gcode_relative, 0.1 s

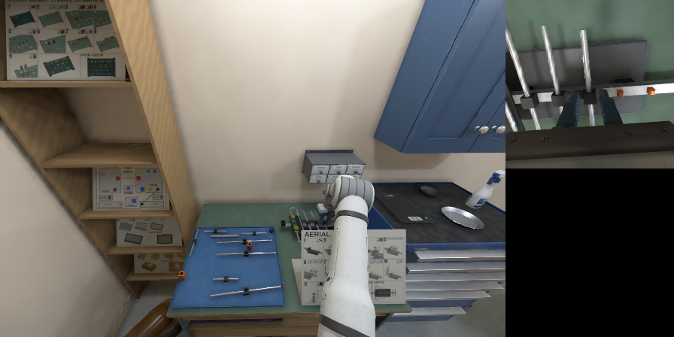R 678 -272 869, 1 1 -100, 0 -100 -1, 28. Base. Camera 14 148 1620, 86 -2 -51, -2 -100 0

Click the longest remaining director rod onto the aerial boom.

G91 G1 X0.2 Y0.9 Z12.5
